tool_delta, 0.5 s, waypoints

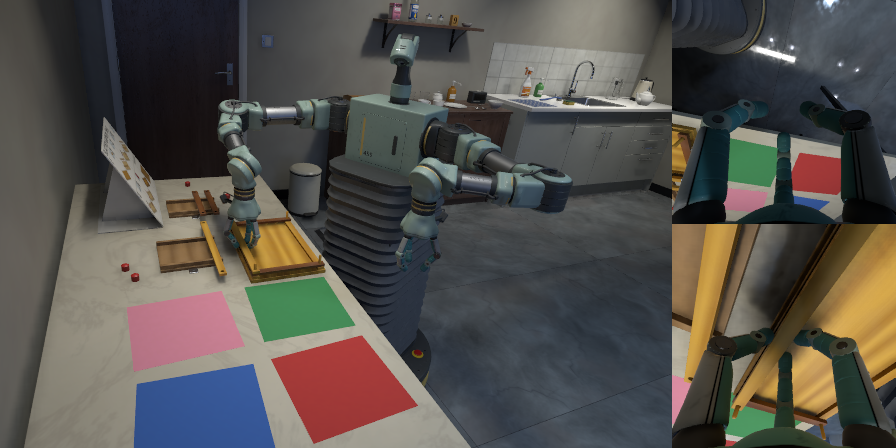R -218 657 1205, 0 100 0, 92 0 39, 26, tips 0 -22 147, 16 12 146, -17 12 146. L 252 576 1018, 0 100 0, 93 0 -37, 42, tips 0 29 147, 25 -15 147, -25 -14 147. Base. Camera 693, 4 43 90, 100 -9 0

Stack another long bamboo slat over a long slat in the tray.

R500500501500500500498t500500500i499500499m501500499 L500500500500500500501t500500500i500500500m500500500 B500500500
